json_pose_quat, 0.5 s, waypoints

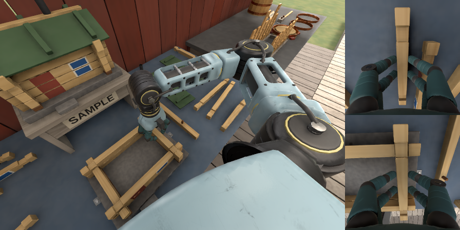R 349 -129 888, 0 -2 -100, 16 -99 2, 22, tips 19 -19 130, 19 19 130, -19 19 129, -19 -19 129. L 478 536 825, 0 0 -100, 99 15 0, 19, tips 19 18 131, 19 -18 131, -19 -18 132, -19 18 131. Base. Camera 113 -41 1338, 47 -33 -81, -57 -82 0
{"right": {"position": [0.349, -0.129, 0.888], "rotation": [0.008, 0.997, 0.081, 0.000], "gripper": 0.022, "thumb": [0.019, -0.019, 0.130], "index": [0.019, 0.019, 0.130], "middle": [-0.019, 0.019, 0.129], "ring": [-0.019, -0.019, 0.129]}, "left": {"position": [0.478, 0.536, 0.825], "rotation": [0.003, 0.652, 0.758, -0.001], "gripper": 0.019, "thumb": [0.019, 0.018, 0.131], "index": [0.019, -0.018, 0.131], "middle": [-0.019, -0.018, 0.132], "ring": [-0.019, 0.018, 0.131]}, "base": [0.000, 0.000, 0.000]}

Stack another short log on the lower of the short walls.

{"right": {"position": [0.349, -0.139, 0.916], "rotation": [0.008, 0.996, 0.083, 0.000], "gripper": 0.021, "index": [0.019, 0.019, 0.129]}, "left": {"position": [0.475, 0.529, 0.856], "gripper": 0.000, "thumb": [0.018, -0.010, 0.116], "index": [0.019, 0.024, 0.103], "middle": [-0.019, 0.025, 0.102], "ring": [-0.019, -0.023, 0.104]}}
